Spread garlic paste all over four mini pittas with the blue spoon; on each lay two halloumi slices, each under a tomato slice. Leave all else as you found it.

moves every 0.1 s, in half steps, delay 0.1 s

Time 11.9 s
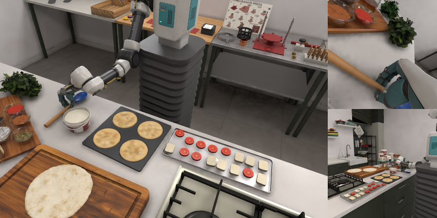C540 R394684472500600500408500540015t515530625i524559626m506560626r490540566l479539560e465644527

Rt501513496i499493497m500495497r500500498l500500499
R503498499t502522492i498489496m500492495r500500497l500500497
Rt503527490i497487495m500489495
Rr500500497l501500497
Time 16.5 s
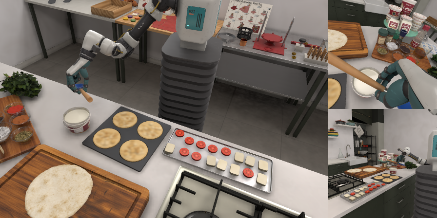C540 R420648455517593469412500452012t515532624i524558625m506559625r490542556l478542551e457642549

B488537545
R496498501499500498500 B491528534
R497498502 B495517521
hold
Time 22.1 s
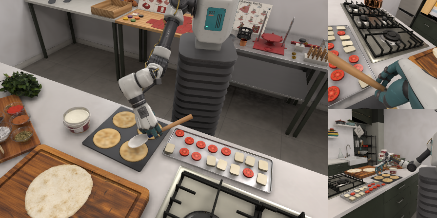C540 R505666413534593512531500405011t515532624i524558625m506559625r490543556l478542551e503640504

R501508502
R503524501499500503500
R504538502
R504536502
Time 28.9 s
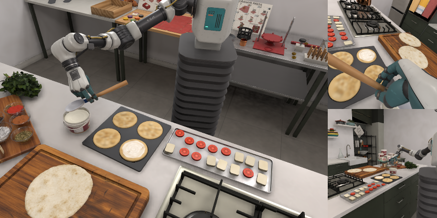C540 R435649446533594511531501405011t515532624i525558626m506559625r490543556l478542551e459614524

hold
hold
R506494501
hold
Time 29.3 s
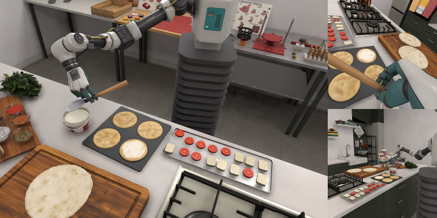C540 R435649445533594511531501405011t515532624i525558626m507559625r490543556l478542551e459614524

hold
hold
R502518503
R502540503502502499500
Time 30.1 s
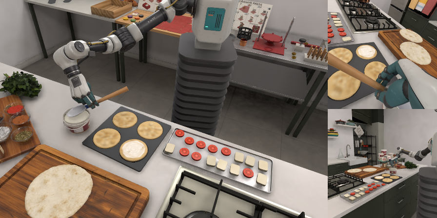C540 R435657445534593512529501404011t515532624i525558626m507559625r490543556l478542551e461617524

R509502506
R512490506
R508466504t505524491
R504444502
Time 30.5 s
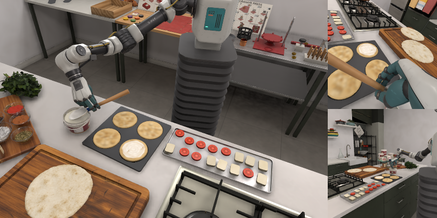C540 R436661446534593512529502404011t515532624i525558626m507559625r490543556l478542551e461618525

R508436502
R521446502
R550466499
R582484499
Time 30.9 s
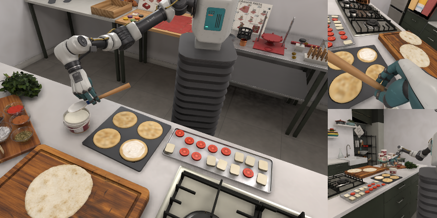C540 R438650446534593512529502404012t516532624i525558626m507559625r490543556l478542551e458616527

R607496500
R619496501
R623496498
R624496497
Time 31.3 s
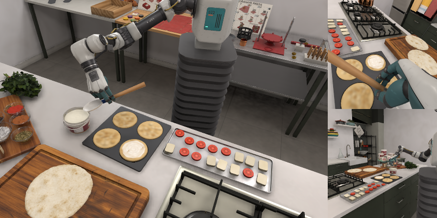C540 R457649445534593512529502404011t516532624i525558626m507559625r490543556l478542551e458620536

R621498497
R621498497
R621496497
R621496497
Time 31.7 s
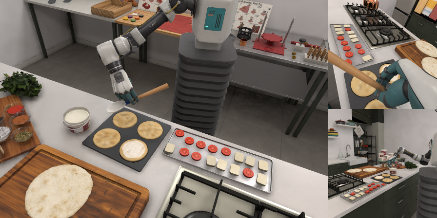C540 R481649445534593512529501404011t516532624i525558626m507559625r490543556l478542551e465630537

R621498497
R620500498
R610512497
R593528497
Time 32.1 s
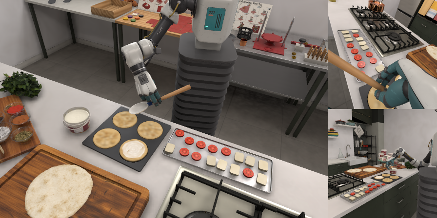C540 R506649444534593512529501404011t516532624i525558626m507559625r490543556l478542551e485645530

R565550499
R537562501
R516562501
R506552501
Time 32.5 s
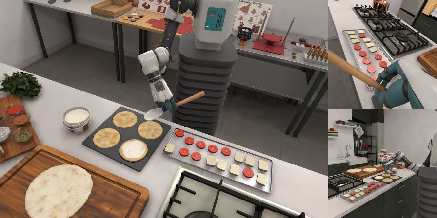C540 R520658444534593512529502404011t516532624i525558626m507559625r490543556l478542551e506654528

R503528501
hold
hold
hold
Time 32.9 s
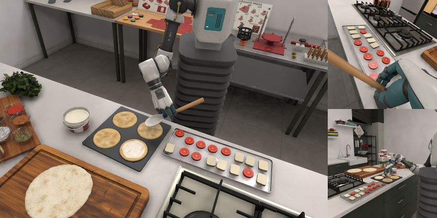C540 R520666444534593512529502404011t516532624i525558626m507559625r490543556l478542551e509656531

R503516501498498501500
R500536500497494502500
R501544502
R502534503
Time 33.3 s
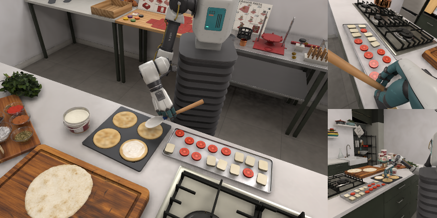C540 R520669444534593512530501405011t516532624i525558626m507559625r490543556l478542551e510656532

R511520512
R513508523
R498500533
R478498535
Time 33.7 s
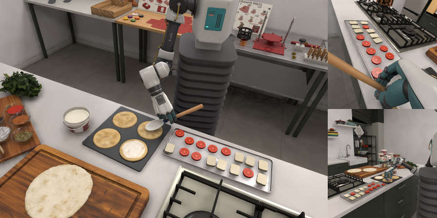C540 R521674446533594511531500405011t516532624i525558626m507559625r490543556l478542551e511657536

R461496514
R458498488
R470498463
R487498449t502524491
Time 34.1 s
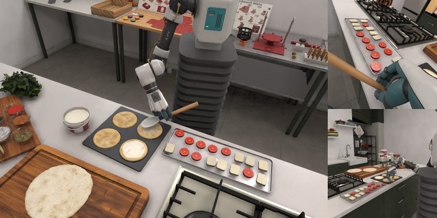C540 R515675449533594511531500405011t516532624i525558626m507559625r490543556l478542551e502656540

R509498446
R526498450
R545496467
R555496484
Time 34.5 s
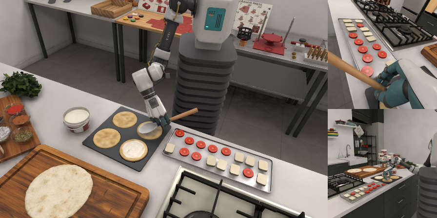C540 R514675440533594512531501405011t516532624i525558626m507558625r490543556l478542551e506654529

R558498506
R550496524
R537498543
R522498553
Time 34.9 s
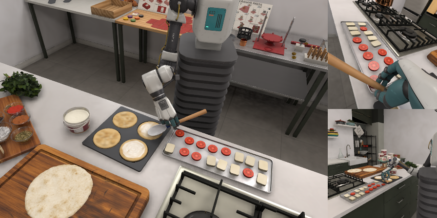C540 R525675438533594511531501405011t516532624i525558626m507559625r490543556l478542551e518656528

R500498556
R480498552
R461498539
R453498523
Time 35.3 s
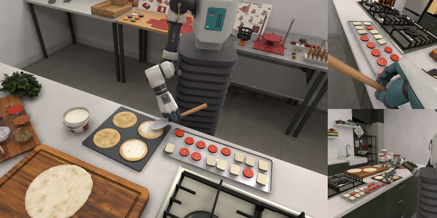C540 R525675449533594511531500405011t515532624i525558626m507559625r490543556l478542551e517659538

R451498502
R460498491
R488498494
R518498505
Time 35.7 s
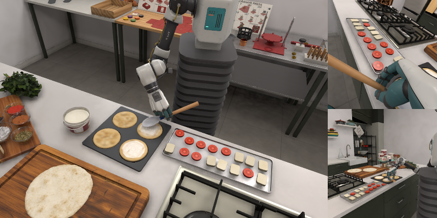C540 R516675451533594511531500405011t515532624i525558626m507559625r490543556l478542551e503656542

R546498507
R555496499
R553496478
R542498462
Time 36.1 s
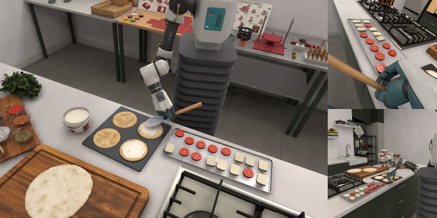C540 R521675451533594511531500405011t515532624i525558626m507559625r490543556l478542551e511658541

R524500450
R504498446
R479496449
R464498459
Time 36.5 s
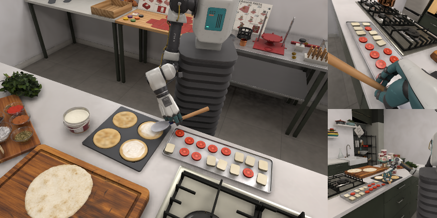C540 R528675443533594511531501405011t516532624i525558626m507558625r490543556l478542551e520657531

R451498478
R447498497
R450498520
R460498537
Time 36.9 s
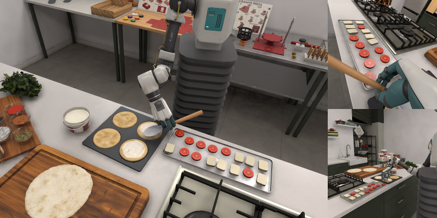C540 R518675436533594512531501405011t516532624i525558626m507559625r490543556l478542551e510655527

R480496552
R498496557t504524491
R520496554
R533492545
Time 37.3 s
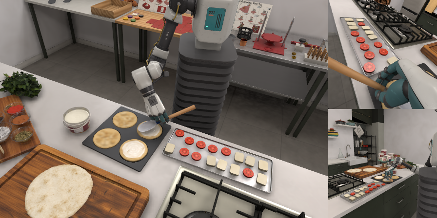C540 R513675445533594511531500405011t515532624i525558626m507559625r490543556l478542551e501655537

R539476529
R535456515
R522436504
R504424499
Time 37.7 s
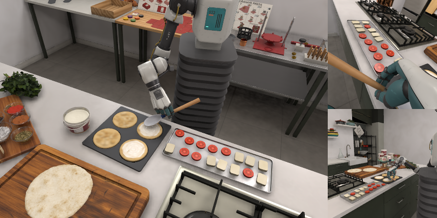C540 R519671452533594511531500405011t516532624i525558626m507559625r490543556l478542551e505657542

R472428495500502500500
R443442491500506500500
R413462487502510499500
R395476485502514499500
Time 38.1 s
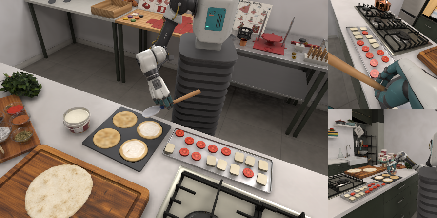C540 R516659451533594511530500405011t516532624i525558626m507559625r490543556l478542551e495652538

R387482483500514500500
R387484483498514501500
R387484483498514501500
R387486483500514500500
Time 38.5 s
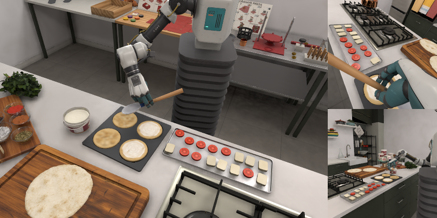C540 R492654448534594508520501402011t516532624i525558626m507559625r490543556l478542551e471637542

R385486482500514500500
R385484482500516500500
R387484483498516501500
R387484483498514501500
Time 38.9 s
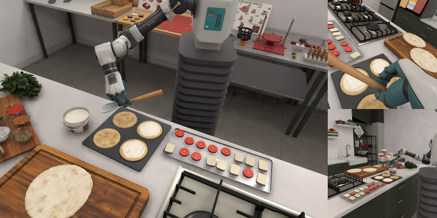C540 R468652444535593504510501401011t516532624i525558626m507559625r490543556l478542551e460625543

R389486484498514501500
R394486483500512500500
R414488488501510502500
R440490490501508502500t505524491
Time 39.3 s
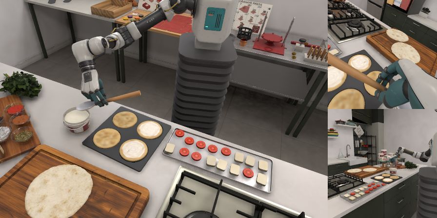C540 R445650440536593500501500400011t516532624i525558626m507559625r490543556l478542551e458620536

R471494496
R493494500
hold
hold
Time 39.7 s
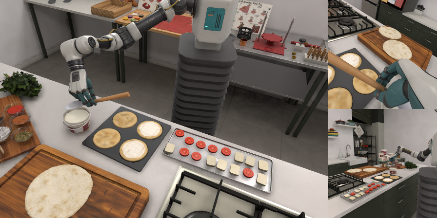C540 R436649438535593500497501400011t516532624i525558626m507559625r490543556l478542551e458618531

hold
R501516502499500498500
R501538502
R501550502501500497500
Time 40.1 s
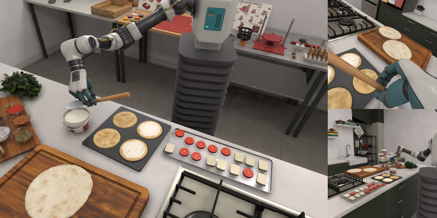C540 R436650438535594499497500400011t516532624i525558626m507559625r490543556l478542551e458618531

R501546502499500498500
R501534502499500498500
R505520504
R511504502
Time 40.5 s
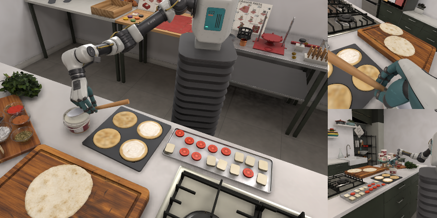C540 R436660438537593499497500400011t516532624i525558626m507559625r490543556l478542551e461622530

R514494503
R510472500
R504452502
R503440501
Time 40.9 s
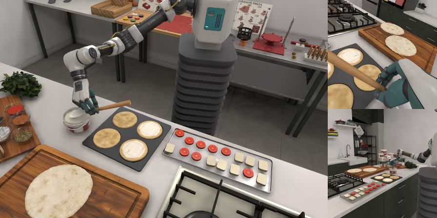C540 R437660438537593499497500400011t516532624i525558626m507559625r490543556l478542551e461622531

R509442496
R534458486
R560480474
R586494463
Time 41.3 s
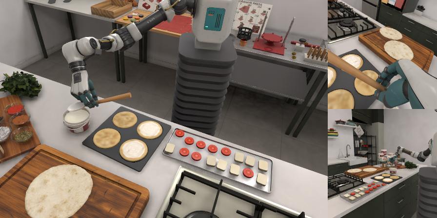C540 R438650438537593499497500400011t516532624i525558626m507559625r490543556l478542551e459619531

R599496456
R608496452t503524491
R604500453
R593514458
